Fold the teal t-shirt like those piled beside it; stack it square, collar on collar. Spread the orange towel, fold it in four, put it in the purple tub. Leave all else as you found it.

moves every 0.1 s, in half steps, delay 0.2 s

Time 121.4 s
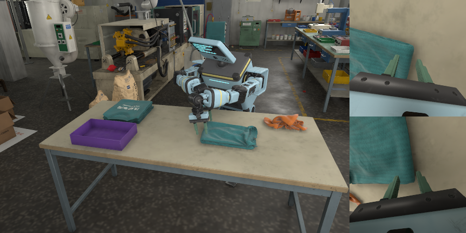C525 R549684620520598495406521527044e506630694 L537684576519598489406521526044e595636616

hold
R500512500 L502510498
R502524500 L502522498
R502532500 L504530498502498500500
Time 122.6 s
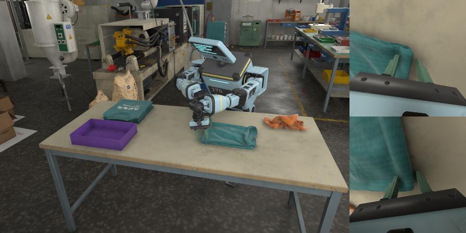C525 R550694621520598494406521527044e506635694 L538694575519598490405521525044e596641615

R500502500 L502502500
R500504500
R502506500 L500504498
R502506500
R502506500 L500504500
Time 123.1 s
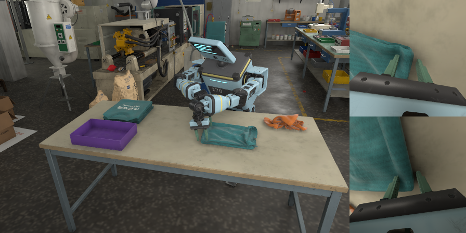C525 R550695621520598494406521527044e506635694 L538694575518598490405520525044e597642615

R500504498
R500504498
R500506500500500500493 L500504498500500500493
hold
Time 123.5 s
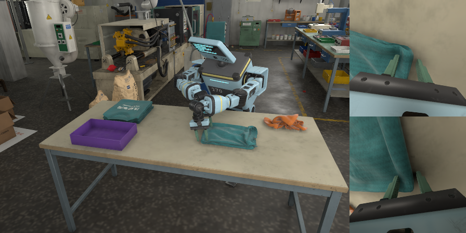C525 R550695621520598494406521527044e506636693 L538694576519598490405521525044e597642615

R500504498500500500492 L500502500500500500492
hold
L500502500500500500497
R498504500 L500504500
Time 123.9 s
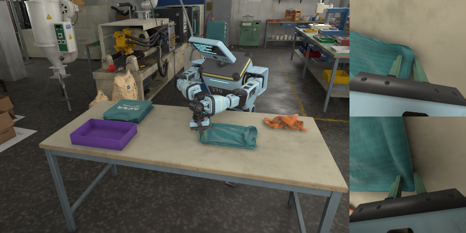C525 R550696620520598494406521527029e507636693 L538695575519598490406521525030e597642615

R498504500500500500492 L500506500500500500494
R498506500
hold
hold
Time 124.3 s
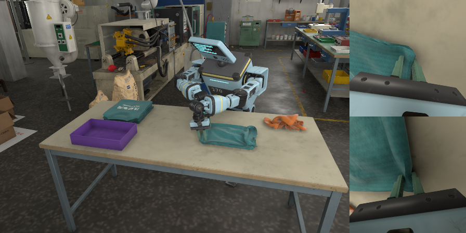C525 R551695620521598494406521526022e506636693 L539695575519598490406521525022e597642615

R498506500500500502492 L498506498500500502492
hold
R496508500502500502492 L498508500500500500493
R496506500502500500492 L498506500502500500493
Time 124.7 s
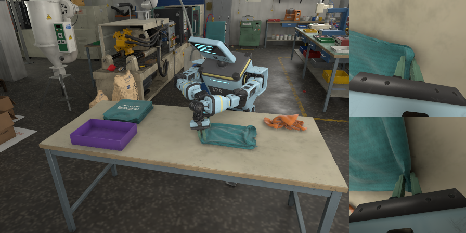C525 R551695620520598493406521526011e506636694 L539695575519598489405521525010e597642615

R496510502502500500495 L498508500502500500495
R496510502502500502495 L498508500500500500495
R496508500502500502495
L498506498
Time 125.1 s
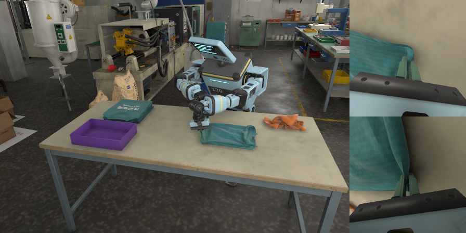C525 R551694620521598494406522526007e506636693 L539694575519598489406521525007e597642615

R494508502
hold
hold
hold
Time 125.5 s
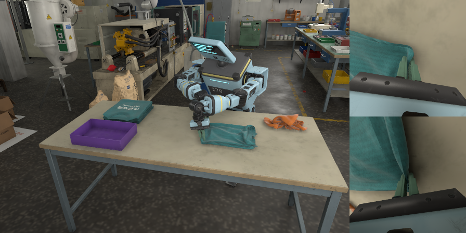C525 R551694620521598494406522526007e506636693 L539694575519598489406521525007e597642615

hold
R496490502500502504500 L498488500500500502500
R498472502498502506500 L498470500500500504500
R500460500498500506500 L498456500498500506500
R502452500498500506500 L500452502498502506500
R502448502496500508500 L500448500496500506500
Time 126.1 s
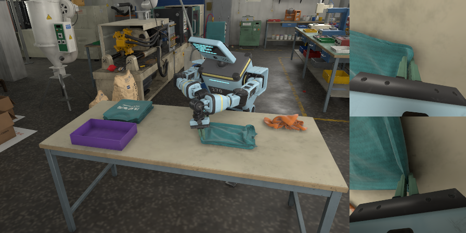C525 R550690621518598493406520527007e506632694 L538690575517598489405519525006e599640614

R500448502496500508500 L500448502496500506500
R496446504496498508500e500460506 L500446502496500508500
R496442504493498510500e499456510 L498442502493498510500
R496440506493498510500e499458510 L498440504493498510500
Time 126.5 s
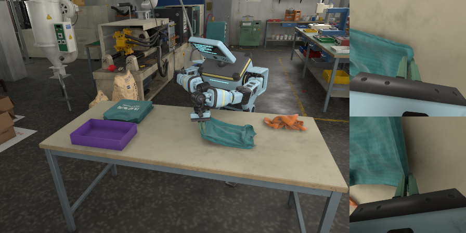C525 R550679621513599490405515526007e506625695 L538679576512598486405516525006e603635611

R494440506493498510500e501458510 L500440504494498508500
R492438506493498510500 L500438504493498510500
R492436508493496510500 L500438506493498510500
R492434508493496510500 L500436504493496510500e514466497
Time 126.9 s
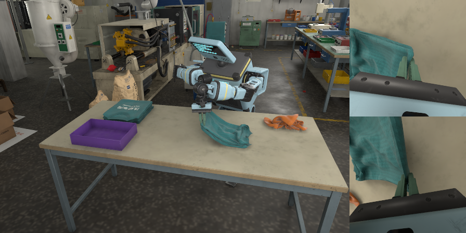C525 R549666622506599485403509524007e506615697 L538666576506598481403510523006e606629610

R489434509493496512500 L498434506493496512500
R487432511495494514500e509454512 L498432508493494514500
R485430511495492516500e509450516 L498430508495492514500
R483432511495492516500e507456518 L500432508495492514500
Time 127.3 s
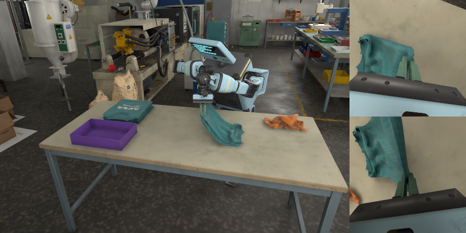C525 R547652623498598480402503520007e507607700 L537652578498597476402503520006e609622609

R481432513495492516500e505462520 L500432508493492516500
R477430515495490516500e505462520 L499430510493492516500
R475432515495490516500e503464522 L499432512493492516500
R473436515495490516500e503466522 L499436514495490516500
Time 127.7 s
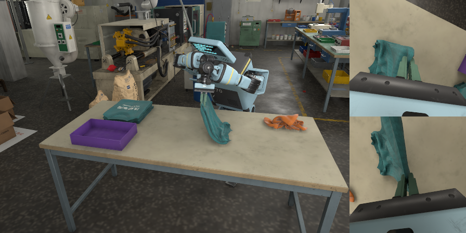C525 R543637626488596476401492514007e508598704 L537636579488595471401492514006e612616610

R471438515497488518500e503468522 L499440514497488516500
R467440516501484520500e505470522 L499442518499484518500
R465440518501482520500e503470522 L499440524503482520500
R461442520503480522500e499474524 L499442528505482522500
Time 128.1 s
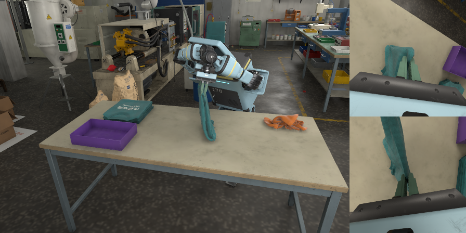C525 R537623629479594472402480505006e509591709 L537622583479592467402480506006e614610611

R459444520503480522500e499474524 L498444530503482522500
R455448518503480522500 L499448528503480522500
R451452518503480522500 L497452528505480522500
R451458518501480522500 L493458524505480520500
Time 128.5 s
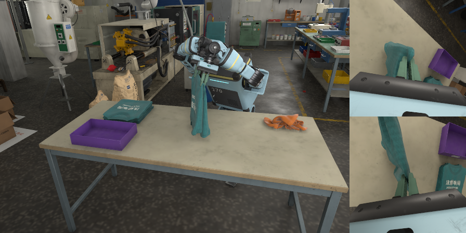C525 R528610633469590470407464491006e509585714 L537610589469589466407465492006e616606612

R449462515501482522500 L489462519503482520500
R447468513501484522500 L485468515501486522500
R447472511499488522500 L482472509501488522500
R445474509497488522500 L476474507499488522500
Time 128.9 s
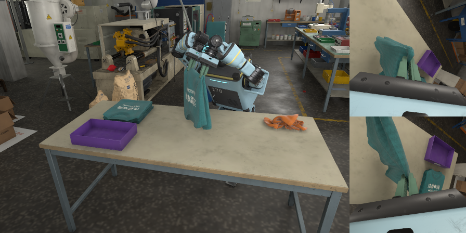C525 R517601637459584466416450477006e505583720 L535601594460584463416451479006e616604613

R442474507497488522500 L469474510499488522500
R440476507497490522500e473508521 L463476514499490522500
R440478505497492522500 L459480512499490522500
R440482503497490520500 L457482510499490520500
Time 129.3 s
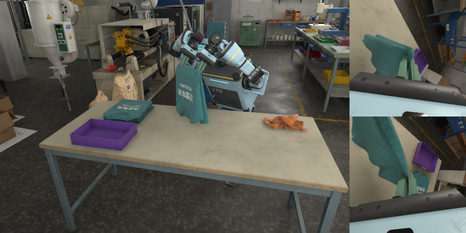C525 R505595639450576460428437471006e500583725 L529595596450576459427437472006e613603614

R440482503497490520500e473514521 L455484512499490520500
R440484503497492520500e469524514 L451484516497490520500
R440486501497492518500 L451486514497490518500
R442488499497492518500e473520515 L451488512499492518500
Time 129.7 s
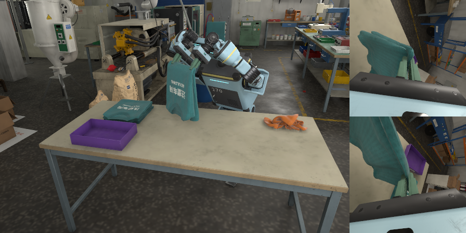C525 R492591639442567454440427468006e494587729 L519591599442568454440427468006e608603617

R444492499497492518500e471526511 L453492514499492518500
R448494499497492516500e473524513 L455494514499492516500
R452496500497494514500e477522511 L459494510499494514500
R470496500499496510500e486516505 L474496507497496510500
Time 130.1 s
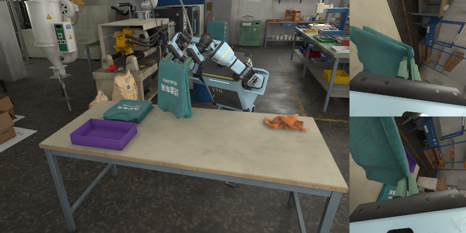C525 R479589639437559449452419466006e488591732 L509589601438559449452420465006e602603621

R490498499
L502500500500500502500
hold
hold
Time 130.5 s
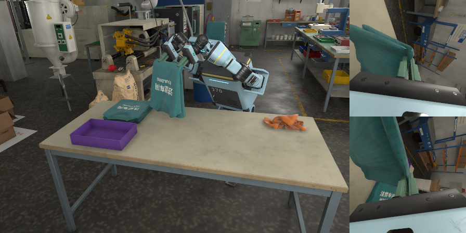C525 R474589639435555447457417465006e486594733 L504588602436555447457417465006e600603622

hold
hold
hold
hold
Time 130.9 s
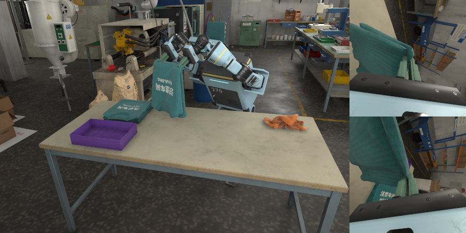C525 R474589639435555447457417465006e486594733 L504588602436556447457417465006e600603622

hold
hold
hold
hold
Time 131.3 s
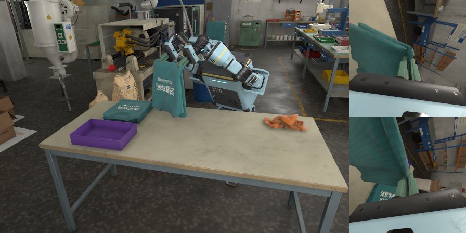C525 R474589639435555447457417465006e486593733 L504588602436556447457417465006e600603622

hold
hold
hold
hold
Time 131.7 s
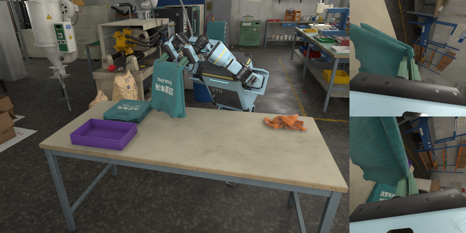C525 R474589639435555447457417465006e486593733 L504588602436556447457417465006e600603622

hold
hold
hold
hold
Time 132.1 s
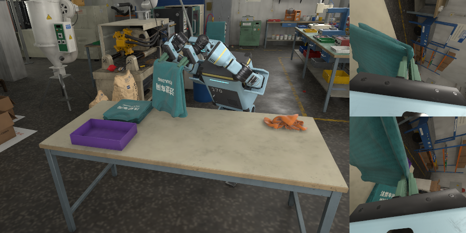C525 R474589639435555447457417465006e486593733 L504588602436556447457417465006e600603622

hold
hold
hold
hold
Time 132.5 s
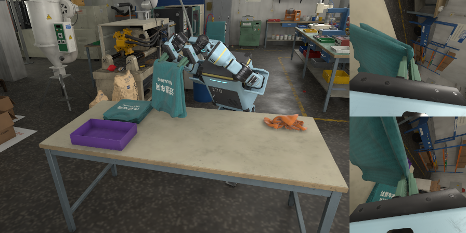C525 R474589639435555447457417465006e486593733 L504588602436556447457417465006e600603622

hold
hold
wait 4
B500498501
B500496502
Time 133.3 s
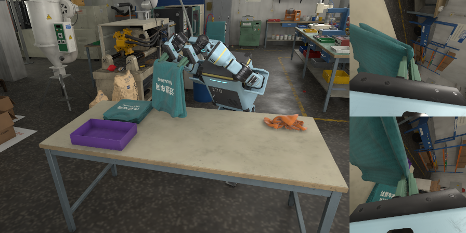C525 R474589639435555447457417465006e486593733 L504588602436556447457417465006e600603622

B499494503
B499492503
B499490504
B499489505
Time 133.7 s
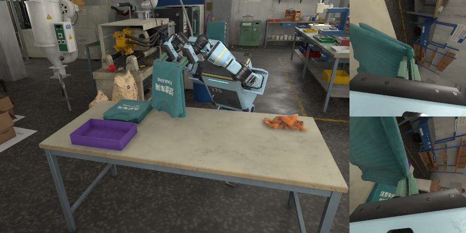C525 R473589640436555447458417465006e484593733 L504588603436556447457417464006e600603623

B499487506
B499485506
B499483507
B498482508
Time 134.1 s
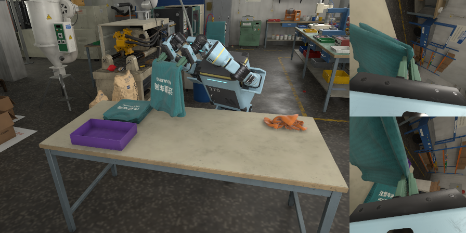C525 R470589641437555446458417464006e481593735 L502588606437555446458417464006e598603627

B498481509
B498479509
B498477509
B498476510
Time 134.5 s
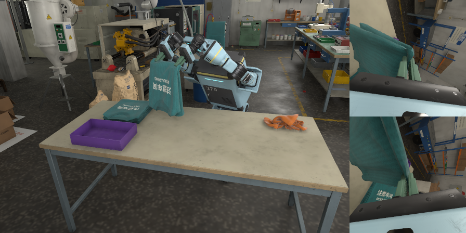C525 R468588644438555444459417463006e475593738 L500588609438555444459417463006e595603633

B498475511
B498473512
B498472512
B498471513
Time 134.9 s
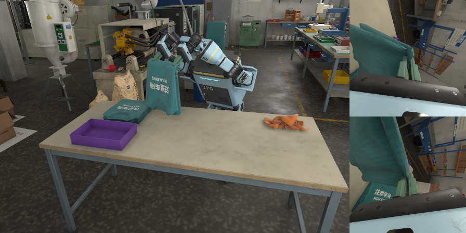C525 R463589647440555442460417461006e467593741 L496588613440555442460417461006e590603640

B498469514
B498467514
B497467514
B497466514
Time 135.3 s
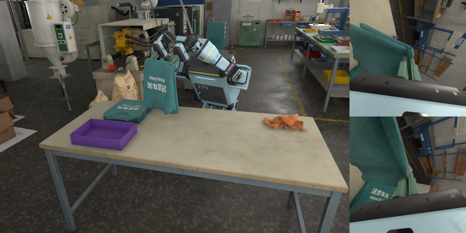C525 R457589650442555440462417460006e457593745 L491588618443555440462417460006e585603649

B497465515
B497464516
B497464516
B498463516
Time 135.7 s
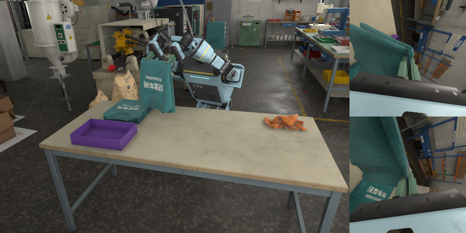C525 R450589654445555437464417458006e446593749 L486588623445555437464417458006e578603659

B498462516
B497461517
B497460517
B497460517
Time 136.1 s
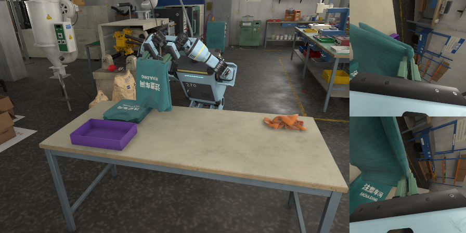C525 R443589658448555435466417456006e434593752 L480588629449555435466417456006e570603669

B497460517
B497460518
B497460518
B497460518
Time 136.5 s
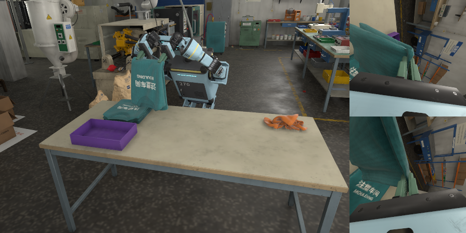C525 R434589661452555432468417455006e421593755 L473588634452555432468417455006e561603679

B497459517
B497459517
B497459518
B497460518
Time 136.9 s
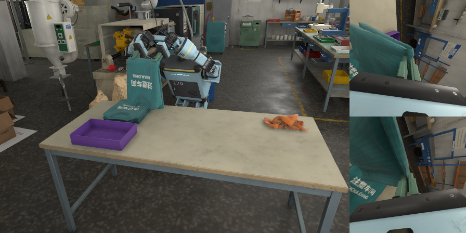C525 R426589664456555429471417453006e408593757 L466588640456555429471417453006e552603689

B497460518
B497460517
B497460517
B497461517
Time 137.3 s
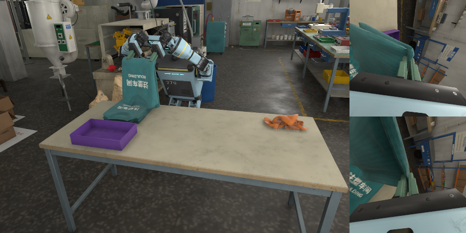C525 R418589667460555427473417452006e394593758 L460588644460555427473417451006e542603698

B497462516
B497463516
B497463516
B497464516
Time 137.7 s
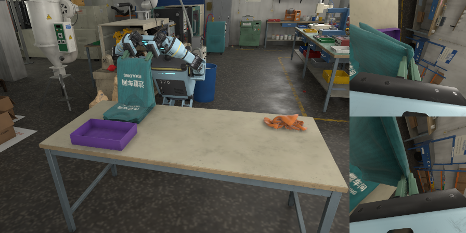C525 R410589669463555425476417450006e381593759 L452588649464555425476417450006e532603706

B497464515
B498466515
B498467514
B498468514
